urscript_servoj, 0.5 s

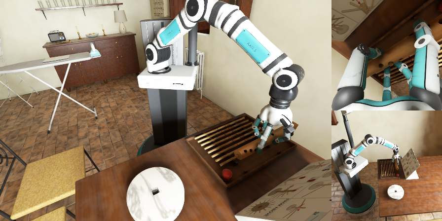R joints -56 48 77 0 53 -164, 422 542 123, 2 3 -100, -77 -64 -3, 36, tips 0 -27 146, 90 -29 145, 14 21 146, -14 21 146, -90 -30 145. Torso joints 653. Base. Camera 972 286 589, -80 -23 -55, -24 97 -7
servoj([-0.9806, 0.8349, 1.3519, -0.0007, 0.9185, -2.8561])
rq_move(197)
set_thumb([0.000, -0.027, 0.146])
set_index([0.090, -0.029, 0.145])
set_middle([0.014, 0.021, 0.146])
set_ring([-0.014, 0.021, 0.146])
set_little([-0.090, -0.030, 0.145])
set_torso([0.653])
set_base([0.000, 0.000, 0.0000])

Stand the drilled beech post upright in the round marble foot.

servoj([-0.9805, 0.7956, 1.3448, -0.0005, 0.9673, -2.8565])
rq_move(220)
set_thumb([0.000, -0.011, 0.138])
set_index([0.089, -0.029, 0.145])
set_middle([0.012, 0.009, 0.141])
set_ring([-0.012, 0.009, 0.141])
set_little([-0.089, -0.029, 0.145])
